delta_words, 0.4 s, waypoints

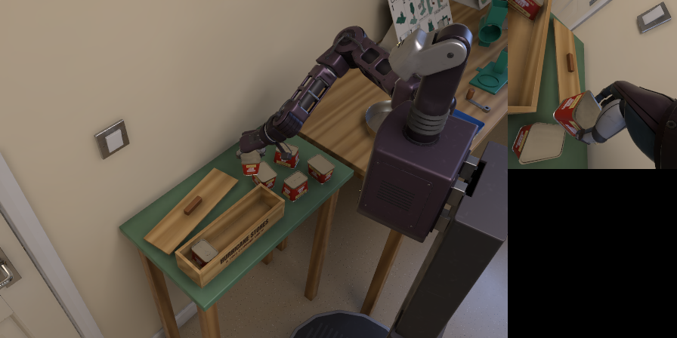R -8 1011 983, -4 93 36, -100 0 -10, 34, tips 13 8 105, 13 70 105, 5 38 53, -9 35 47, -19 35 43. Base. Camera 2039, 0 74 68, 100 0 0

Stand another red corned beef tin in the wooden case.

R right 13 near 59 ccw 26 close 15t501521497i502478497m500500501r499500499l500500500 B500500500
